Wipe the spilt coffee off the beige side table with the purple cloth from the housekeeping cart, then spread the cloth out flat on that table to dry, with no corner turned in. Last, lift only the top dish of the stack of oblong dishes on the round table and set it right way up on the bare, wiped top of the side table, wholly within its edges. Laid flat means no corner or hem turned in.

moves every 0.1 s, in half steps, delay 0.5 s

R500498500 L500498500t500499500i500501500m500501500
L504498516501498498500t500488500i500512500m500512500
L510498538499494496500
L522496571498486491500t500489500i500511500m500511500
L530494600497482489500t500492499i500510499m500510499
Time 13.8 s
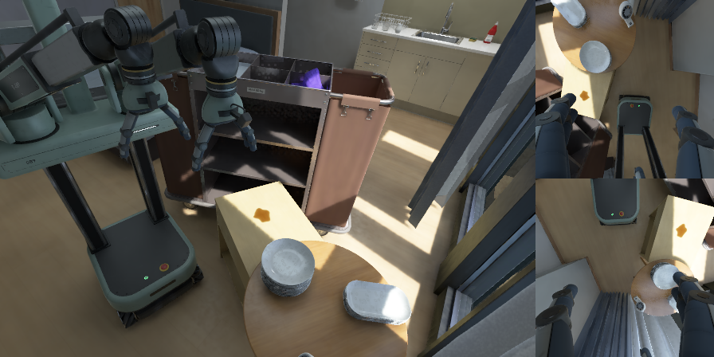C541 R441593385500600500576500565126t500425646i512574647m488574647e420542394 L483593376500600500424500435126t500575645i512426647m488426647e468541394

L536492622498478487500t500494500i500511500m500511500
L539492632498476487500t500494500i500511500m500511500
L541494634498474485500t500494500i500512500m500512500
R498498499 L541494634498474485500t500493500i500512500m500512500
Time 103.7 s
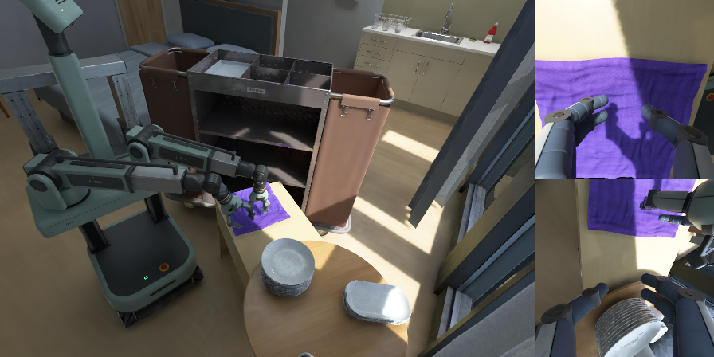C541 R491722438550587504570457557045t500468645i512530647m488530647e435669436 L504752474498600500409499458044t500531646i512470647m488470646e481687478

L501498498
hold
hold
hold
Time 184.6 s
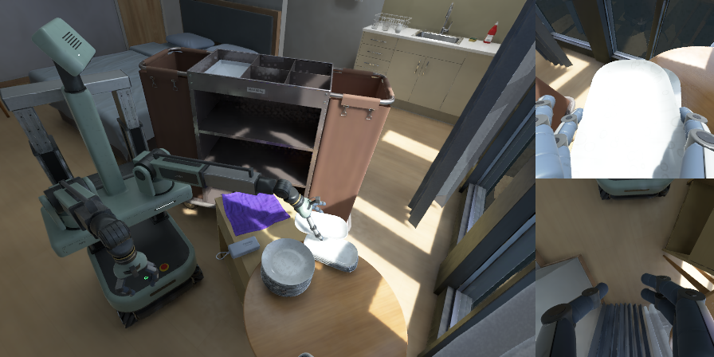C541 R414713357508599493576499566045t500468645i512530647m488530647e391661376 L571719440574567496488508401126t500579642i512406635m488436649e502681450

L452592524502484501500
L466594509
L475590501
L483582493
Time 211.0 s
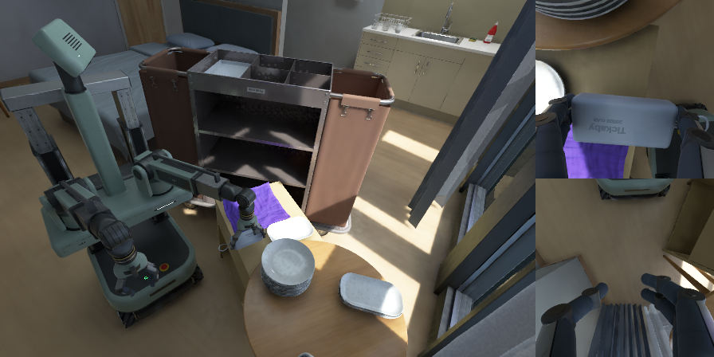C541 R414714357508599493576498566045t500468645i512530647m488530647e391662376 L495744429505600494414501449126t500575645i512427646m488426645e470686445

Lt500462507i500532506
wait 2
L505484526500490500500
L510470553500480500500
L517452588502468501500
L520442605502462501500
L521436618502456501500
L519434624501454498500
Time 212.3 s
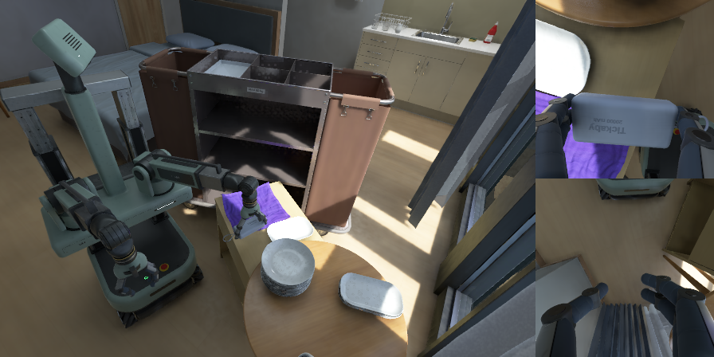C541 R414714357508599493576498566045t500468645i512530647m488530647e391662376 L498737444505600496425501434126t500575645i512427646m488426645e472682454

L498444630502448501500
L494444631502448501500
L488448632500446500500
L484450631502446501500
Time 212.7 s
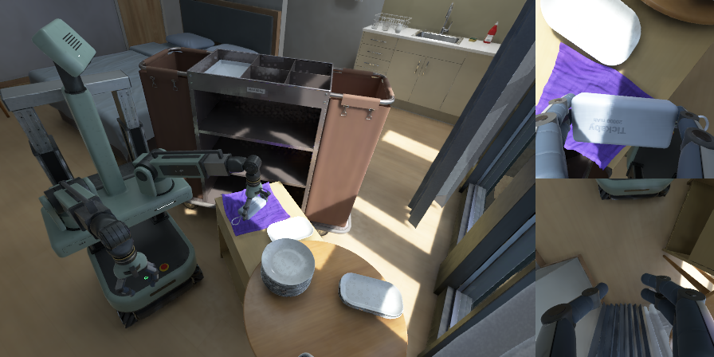C541 R414714357508599493576498566045t500468645i512530647m488530647e391662376 L501725468507600498449502414126t500575645i512427646m488426645e473671475

L479454631502446501500
L475456632502446501500
L471458631502444501500
L468460628502446501500
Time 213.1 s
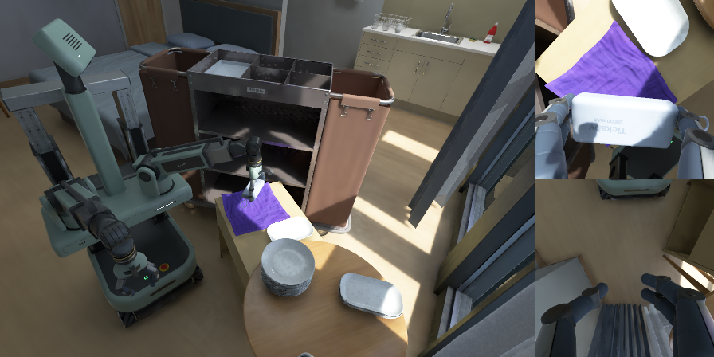C541 R414714357508599493576498566045t500468645i512530647m488530647e391662376 L500717491507600500477502403126t500576645i512428646m488427645e473664492

L470464614502452501500
L474470592500460500500
L484480558
L492488527500488500500
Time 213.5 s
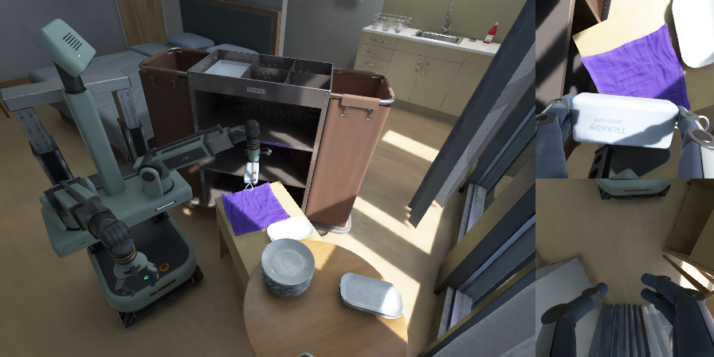C541 R414714357508599493576498566045t500468645i512530647m488530647e391662376 L497710511507600502506502400126t500576645i512428646m488427645e471660505

hold
L498496499
hold
hold
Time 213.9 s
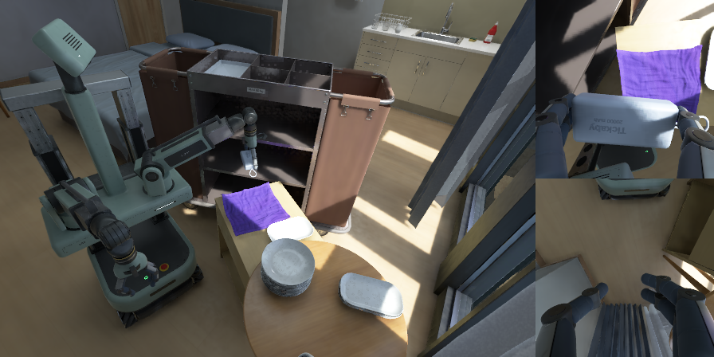C541 R413714357508599493576499566045t500468645i512530647m488530647e391662376 L492705531506600504534501406126t500576645i512428646m488427645e467655522

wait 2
R500496500 L500492500
R500490500e500490500 L500486500e502488501
R500480500 L498478499
R499472498e500472500 L498468499e502472501
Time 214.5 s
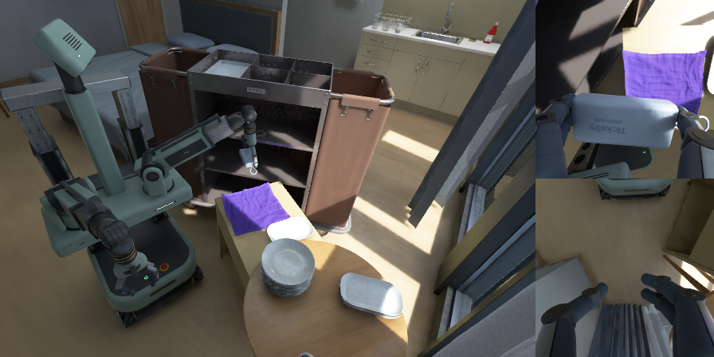C541 R414714357508599493576499566045t500468645i512530647m488530647e391662376 L492705532506600504536502407126t500576645i512428646m488427645e467655523

R499466498e500466500 L499462498t500464507m500535506e502466499
R499456498e500456500 L501452498e502454499
R498450499e500450500 L501446498e502448499
R500442500e500442500 L500438500e502442501
R500434500e500438500 L498432499e502436501
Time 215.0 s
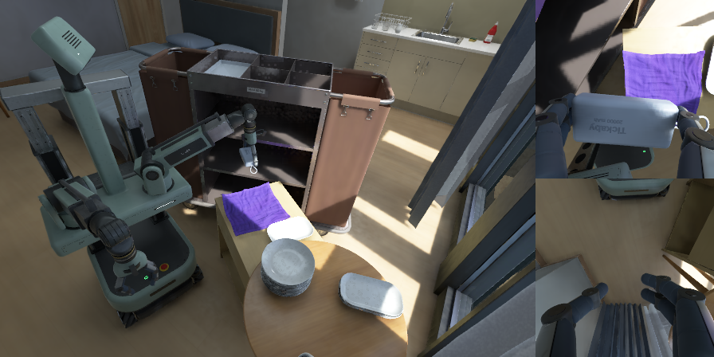C541 R414711357508599493576499566045t500468645i512530647m488530647e391659376 L492702532506600504536502407126t500576645i512428646m488427645e467652523

R500430500e500434500 L498428499e502432501
R498432499e500436500 L498430499e502434501
R498438499e500440500 L498434499e502436501
R499440498e500442500 L498436499e502438501
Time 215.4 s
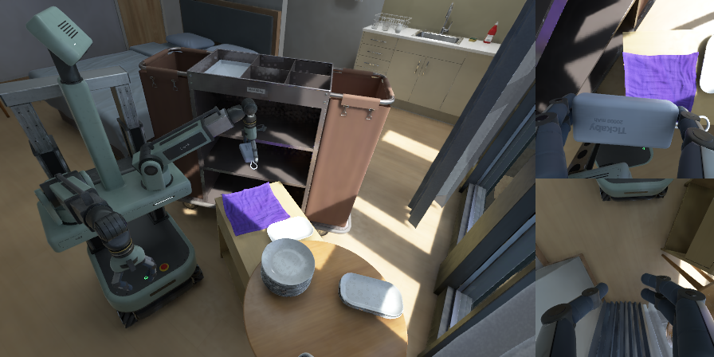C541 R413704357508599493576499566045t500468645i512530647m488530647e391653376 L492695532506600504536502407126t500576644i512428646m488427646e467646522

R499442498e501442498 L499438498e502440501
R501442498e500444500 L501438498e504440499
R500442500e500444500 L501440498e502442499
R500446500e500446500 L500442500e502446501
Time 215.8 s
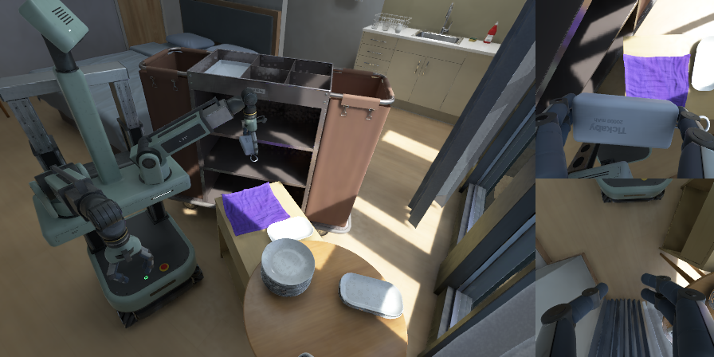C541 R414692357508599493576499566045t500468645i512530647m488530647e391640376 L492683532506600504536502407126t500576644i512428646m488427646e467633523

R498448499e500450500 L498446499e502448501
R498446499e500448500 L498442499e502446501
R499442498e500444500 L498440499e502442501
R499444498e500444500 L501440498e502442501
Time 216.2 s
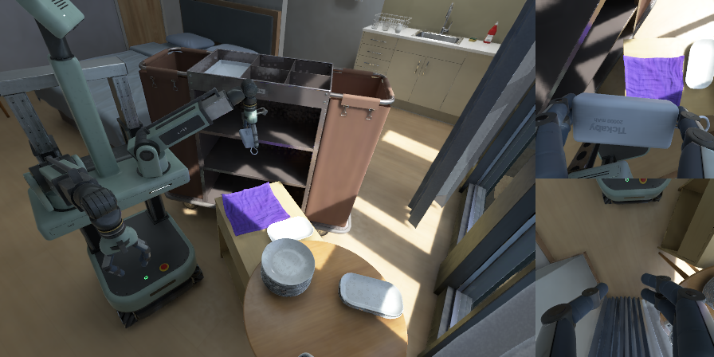C541 R414682357508599493576499566045t500468645i512530647m488530647e391630376 L492673532506600504536502407126t500576644i512428646m488427646e467623523

R501444498e500444500 L499440498e502442501
R500442500e500444500 L499438498e502440499
R500440500e500440500 L498436499e502440501
R498438499e500440500 L500436500e502438501
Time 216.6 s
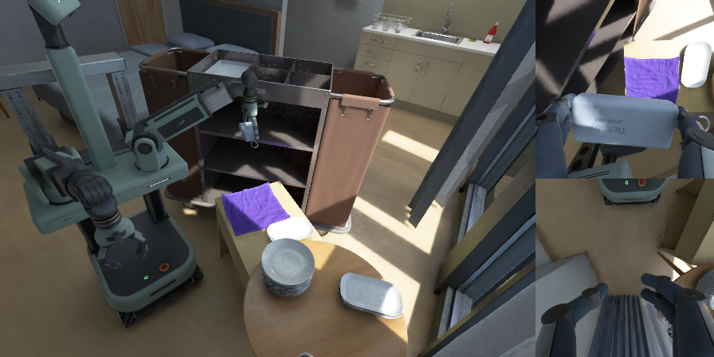C541 R414672357508599493576499566045t500468645i512530647m488530647e391621376 L492663532506600504536502407126t500576644i512428646m488427646e467614523

R498438499e500440500 L500436500e502438501
R498440499e500442500 L498436499e502440501
R499440498e500442500 L499438498e502440501
R499442498e500444500 L499438498e502440501
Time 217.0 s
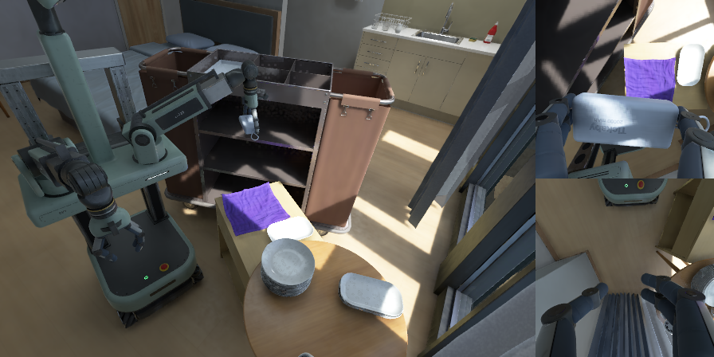C541 R414663357508599493576499566045t500468645i512530647m488530647e391611376 L492654532506600504536502407126t500576644i512428646m488427646e467604522

R501442498e500444500 L499440498e502442499
R500444500e500446500 L498440499e502442501
R500442500e500444500 L498438499e502442501
R498444499e500446500 L500440500e502442501
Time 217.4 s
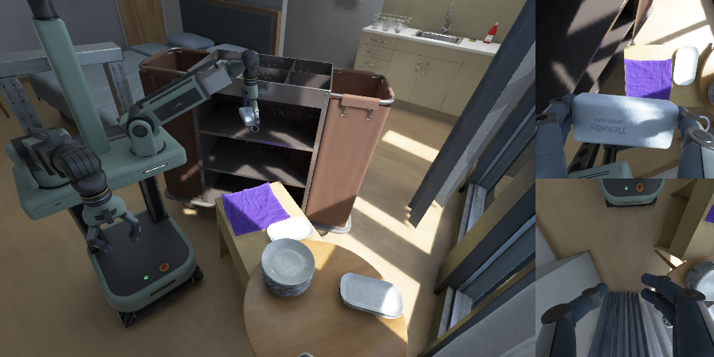C541 R414652357508599493576499566045t500468645i512530647m488530647e391601376 L492643532506600504536502407126t500576644i512428646m488427646e467594523

R498444499e500444500 L501440498e502442501
R499444498e500444500 L501440498e502444501
R499450498e500450500 L499446498t500465507m500536506e502450501
R499450498e500450500 L498446499e502448501
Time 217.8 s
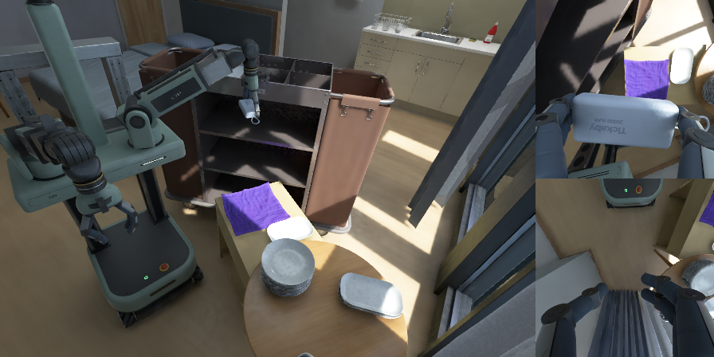C541 R414644357508599493576499566045t500468645i512530647m488530647e391593376 L492635532506600504536502407126t500576644i512428646m488427646e467586522

R498446499e500448500 L498444499e500446500
R500444500e500446500 L498442499e502444501
R500446500e500446500 L498444499e502446501
R501450498e500450500 L499448498e502448501
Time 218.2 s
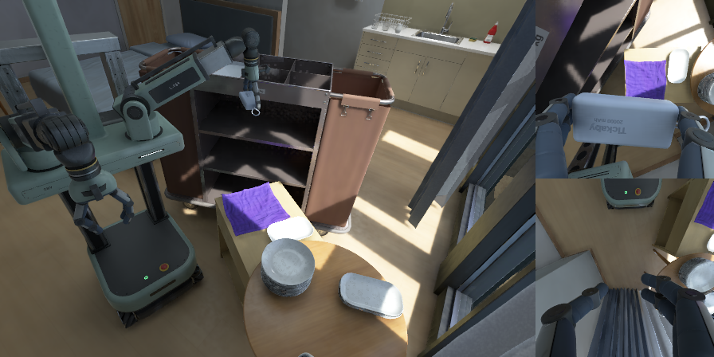C541 R414634357508599493576499566045t500468645i512530647m488530647e391582376 L492624532506600504536502407126t500576644i512428646m488427646e467575523

R499458498e498458501 L499454498e502454499
R499464498e500464500 L499460498e501462498
R498472499 L498468499
R498480499e500482500 L500478500e502480501
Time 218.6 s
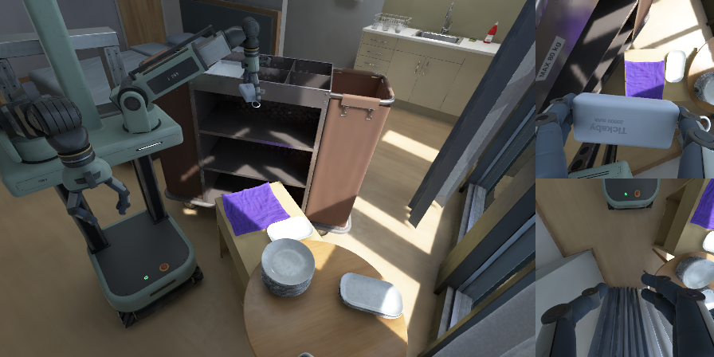C541 R414625357508599493576499566045t500468645i512530647m488530647e391573376 L492616532506600504536502407126t500577644i512429646m488428646e467566523

hold
hold
L499494498
hold
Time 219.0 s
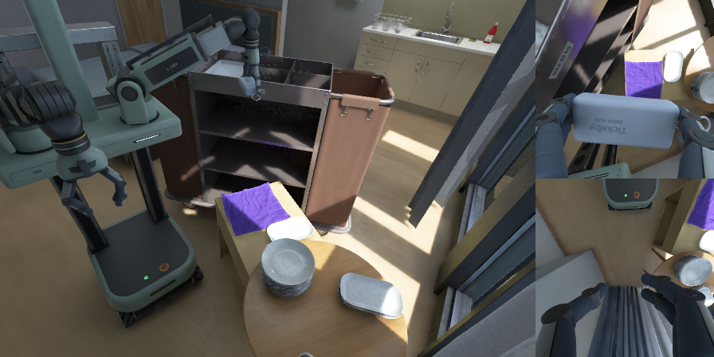C541 R414618357508599493576499566045t500468645i512530647m488530647e391566376 L492609532506600504536502407126t500577644i512429646m488428646e466559522

hold
hold
L485494523499490502500
L469492549499478502500
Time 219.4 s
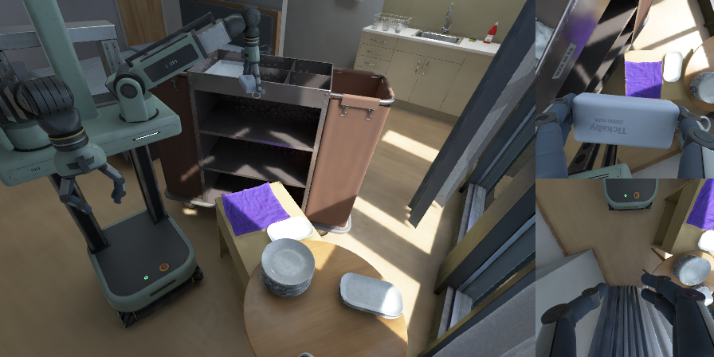C541 R414617357508599493576499566045t500468645i512530647m488530647e391565376 L492608532506600504536502407126t500577644i512429646m488428646e467558523

L452490580501464502500
L439490599502456501500
L431490609502452501500
L428490613502450501500
L427490610502450501500
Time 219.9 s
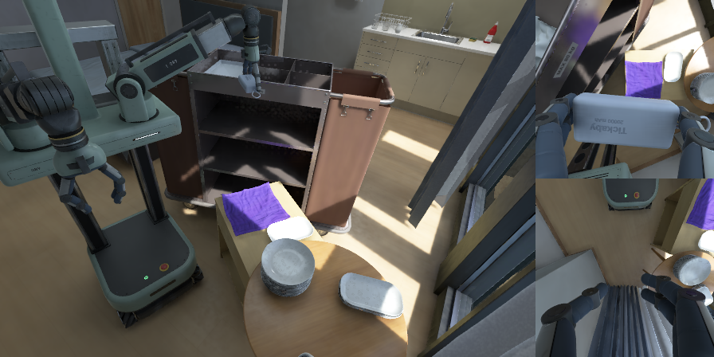C541 R414617357508599493576499566045t500468645i512530647m488530647e391565376 L491608534505600504538502408126t500577644i512429646m488428646e466558523

L426492608502450501500
L424494601500452500500
L421494594500454500500
L419496587500456500500
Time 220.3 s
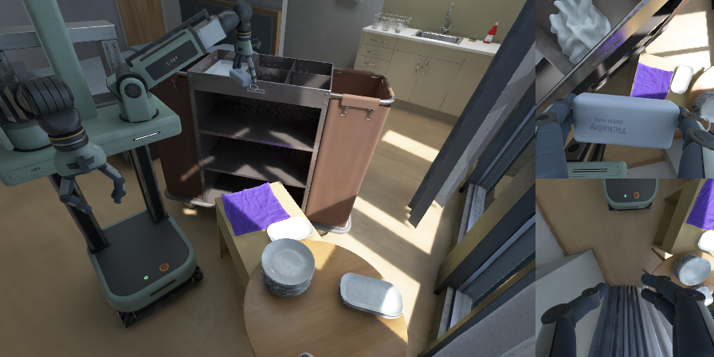C541 R413617357508599493576498566045t500468645i512530647m488530647e391565376 L479607553504600506563502422126t500577644i512429646m488428646e457557538

L416496582502458501500
L416498578502458501500
L416500576500458500500
L417500572500460500500
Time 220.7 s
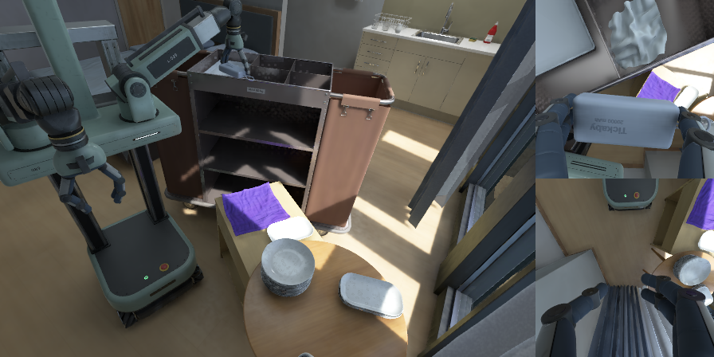C541 R413617357508599493576499566045t500468645i512530647m488530647e391565376 L466607571502600506583502444126t500577644i512429646m488428646e448557552

L422504569500462500500
L442522550502472501500
L465538528
L485534508
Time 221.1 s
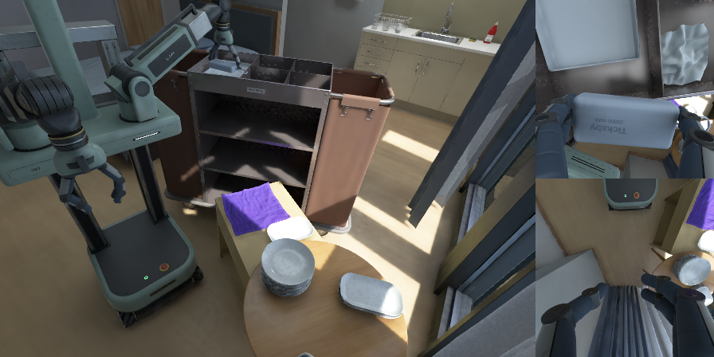C541 R413617357508599493576499566045t500468645i512530647m488530647e391565376 L452607585501600507594502466126t500577644i512429646m488428646e437557563

L496516501500498500500
hold
hold
hold
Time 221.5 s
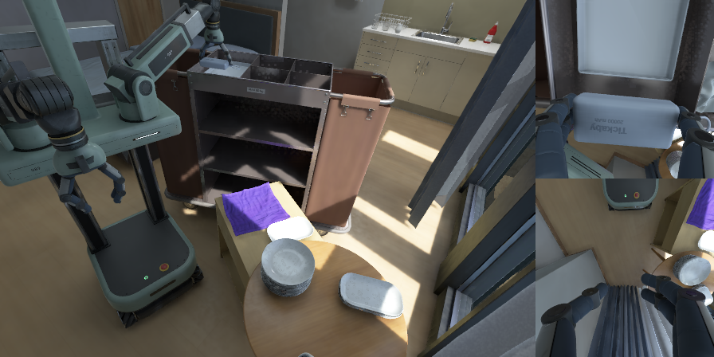C541 R413617357508599493576499566045t500468645i512530647m488530647e391565376 L442610594500600507599501483126t500577644i512429646m488428646e430559571

hold
hold
L499494496
hold
hold
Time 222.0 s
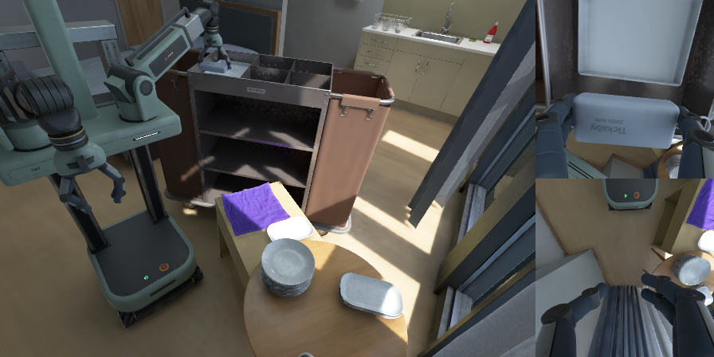C541 R413617357508599493576499566045t500468645i512530647m488530647e391565376 L441614595500600507599501485126t500577644i512429646m488428646e429563571

hold
L501514498
L501534498
L501554498
L499562498
L499564498
L499560498
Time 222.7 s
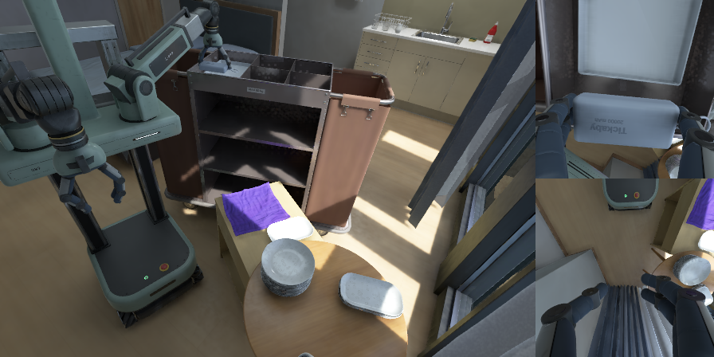C541 R413617357508599493576499566045t500468645i512530647m488530647e391565376 L441614595500600507599501484126t500577644i512429646m488428646e429563571

L499546498
L499532498
L499520498
L501514498
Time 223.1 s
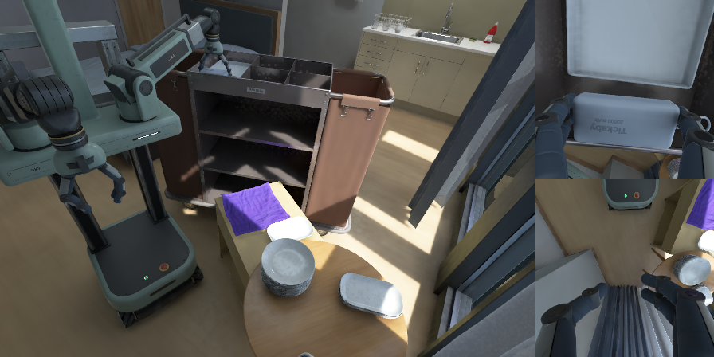C541 R413617357508599493576499566045t500468645i512530647m488530647e391565376 L441625595500600507599501484126t500577644i512429646m488428646e428572571

L501506498
hold
hold
L499496498
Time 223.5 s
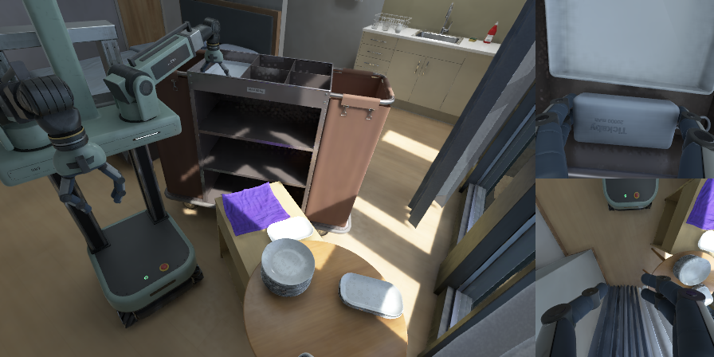C541 R413617357508599493576499566045t500468645i512530647m488530647e391565376 L441632595500600507599501484126t500577644i512429646m488428646e428577570

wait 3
L499498498
hold
L501498498
hold
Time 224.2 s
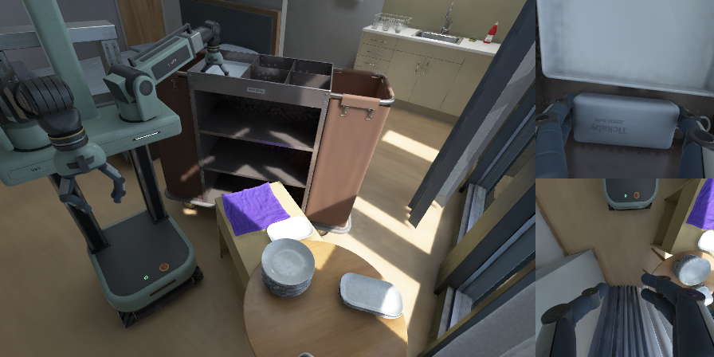C541 R413617357508599493576499566045t500468645i512530647m488530647e391565376 L441634595500600507599501484126t500577644i512429646m488428646e428579570

hold
Lt500513493i500487495m500487495
Lt500515492i500483493m500483493
L499496498t500516491i500480490m500480490
L499500498t500509494i500485492m500486492
Lt500500501i500498499m500499499
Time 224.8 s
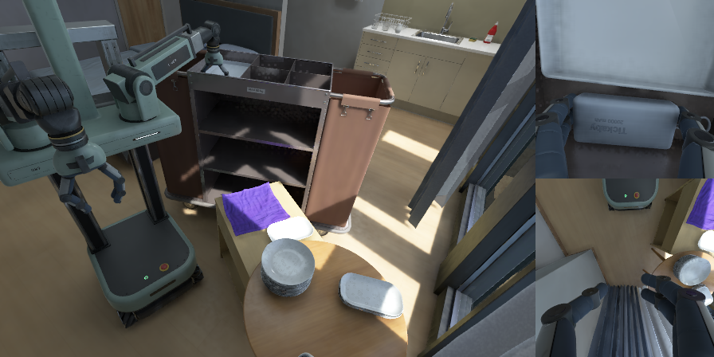C541 R413617357508599493576499566045t500468645i512530647m488530647e391565376 L441634595500600507599501485126t500577644i512429646m488428646e428579570

Lt500494504i500505503m500505503
Lt500493505i500507505m500507505
hold
Lt500497502m500503502
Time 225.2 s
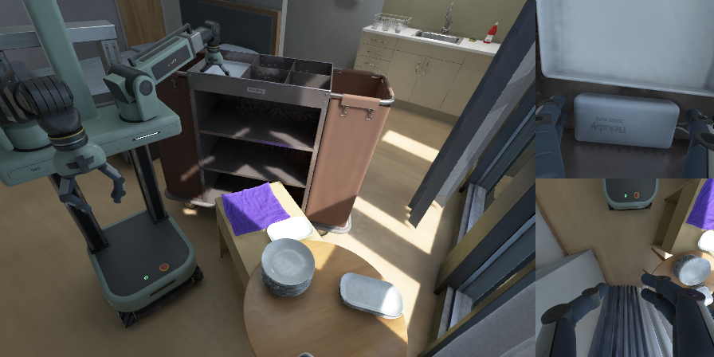C541 R413617357508599493576498566045t500468645i512530647m488530647e391565376 L441634595500600507599501484126t500592636i512411638m488410638e428579570

hold
hold
L501478498i500501500
L501456498
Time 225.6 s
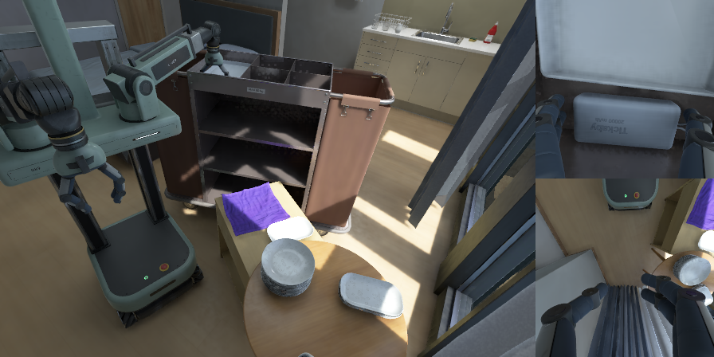C541 R413617357508599493576499566045t500468645i512530647m488530647e391565376 L441634595500600507599501484126t500586640i512415641m488415641e428579570

L501428498
L501406498
L504388495500502500500
L512380489500506500500
L540404463500518500500
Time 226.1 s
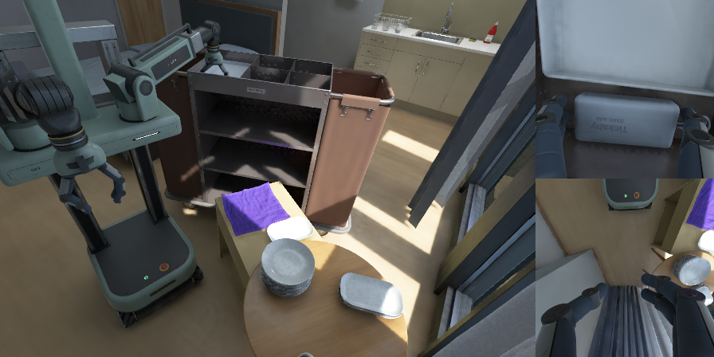C541 R413617357508599493576499566045t500468645i512530647m488530647e391565376 L441631595500600507599501485126t500584641i512417642m488416642e428577570

L570436437499532502500
L593470414499544502500
L603486407499550502500
L604496403500550500500
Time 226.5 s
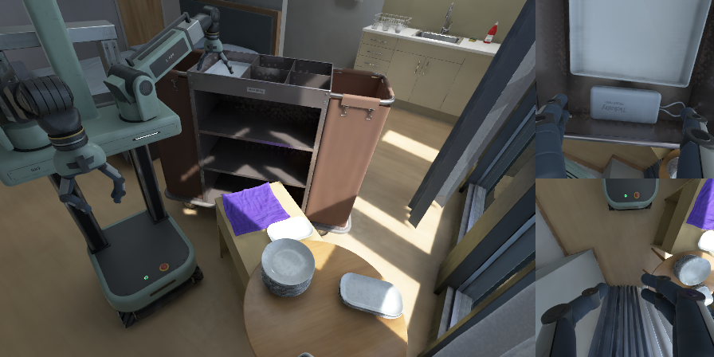C541 R413617357508599493576499566045t500468645i512530647m488530647e391565376 L441617595500600507599501484126t500584641i512417642m488416642e428567571

L601498400500550500500
L598502395500548500500
L595504392498546499500
L590506388499544498500
